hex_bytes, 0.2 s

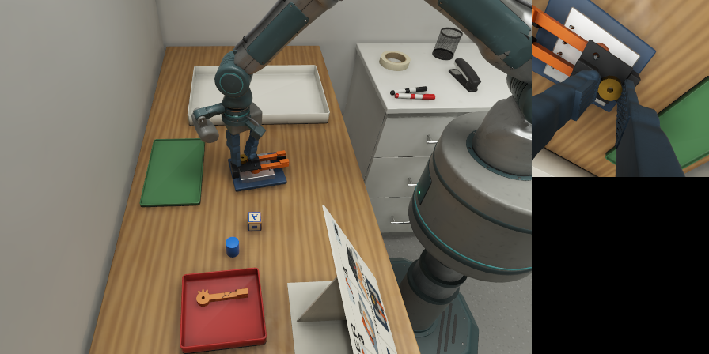R -56 671 699, -1 100 0, -86 -1 -51, 24. Base. Camera 736, 2 73 69, 100 -3 0

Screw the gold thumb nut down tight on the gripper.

80080080080080080090A800800800
